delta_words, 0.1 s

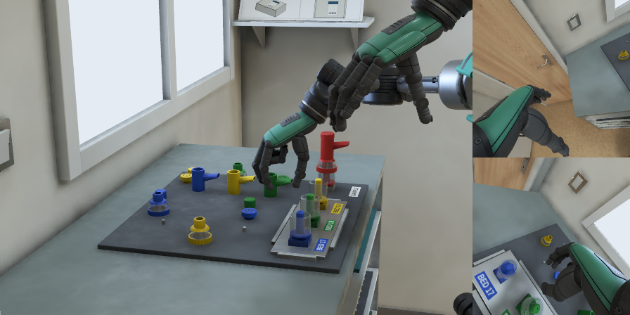R 82 439 1343, -2 100 2, -99 -2 -12, 37, tips 15 21 125, 24 73 126, 7 73 125, -10 41 65, -21 39 59. L 184 217 926, 1 100 0, 99 -1 11, 96, tips 15 12 123, 21 -106 124, 4 -106 125, -13 -107 122, -28 -104 102. Base. Camera 553, 0 28 96, 100 2 0

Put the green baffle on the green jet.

R left 25 down 5 away 65 cw 10 tipright 1 close 1t500500500i500500500m500500500r500500500l500500500 L right 0 B500500500
